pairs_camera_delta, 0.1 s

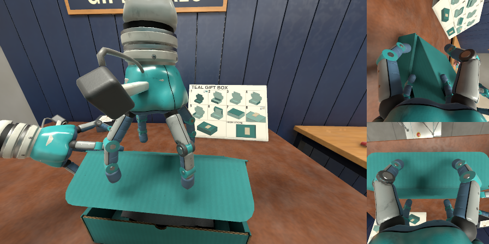R -37 49 193, 0 92 38, -64 -29 71, 115, tips 0 -65 123, 65 0 123, 0 64 123, -64 0 123. L -186 71 311, 67 27 69, 4 -94 33, 86, tips 0 49 123, 50 0 123, 0 -50 123, -49 0 123. Base. Head 0 22. Camera 329, 0 -93 -37

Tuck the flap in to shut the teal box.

R: position x=+0 y=+2 z=+2 rotation rx=+0.0 ry=-0.2 rz=-0.1 grip=+1 thumb thumb_x=+0 thumb_y=+0 thumb_z=+0 index index_x=+0 index_y=+0 index_z=+0 middle middle_x=+0 middle_y=+0 middle_z=+0 ring ring_x=+0 ring_y=+0 ring_z=+0 | L: position x=+0 y=+0 z=+0 rotation rx=+0.1 ry=+0.0 rz=+0.1 grip=-1 index index_x=+0 index_y=+0 index_z=+0 middle middle_x=+0 middle_y=+0 middle_z=+0 ring ring_x=+1 ring_y=+0 ring_z=+0
